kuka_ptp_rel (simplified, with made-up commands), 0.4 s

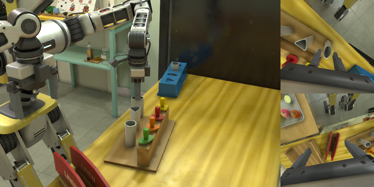R joints 113 62 -81 123 -64 108 -114, 321 -234 1111, 0 0 -100, 0 100 0, 110. L joints 113 48 -112 119 101 -79 98, 377 180 971, 0 0 -100, -52 86 0, 38. Torso joints 405. Base. Camera 903 -721 1497, -44 78 -45, 87 50 0

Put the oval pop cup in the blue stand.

R: PTP_REL {A1 0.02, A2 0.03, A3 0.01, A4 0.05, A5 0.02, A6 0.00, A7 0.02}
L: PTP_REL {A1 -2.74, A2 0.05, A3 -1.21, A4 0.39, A5 -3.25, A6 2.38, A7 0.53}
